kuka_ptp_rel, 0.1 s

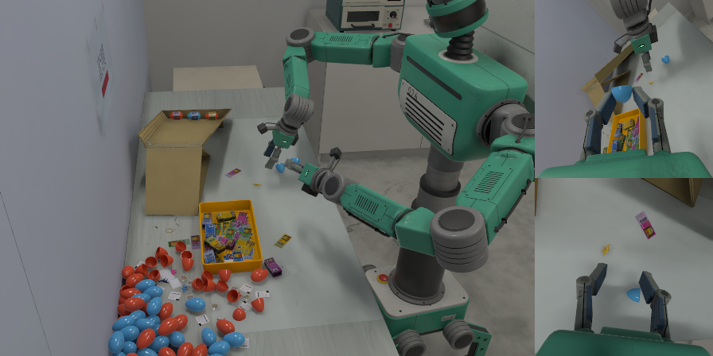R joints 84 46 77 120 53 84 89, 483 -263 81, 37 -19 -91, -19 -97 13, 52. L joints 78 41 81 114 39 1 0, 482 -11 210, 26 -94 -21, -82 -9 -57, 28. Torso joints 298. Base. Camera 897 1169 995, -23 -80 -55, -96 26 2

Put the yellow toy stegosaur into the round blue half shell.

R: PTP_REL {A1 -1.27, A2 -2.14, A3 -0.85, A4 -0.56, A5 -5.39, A6 2.17, A7 5.94}
R: GRIP(53.3)
L: GRIP(23.6)
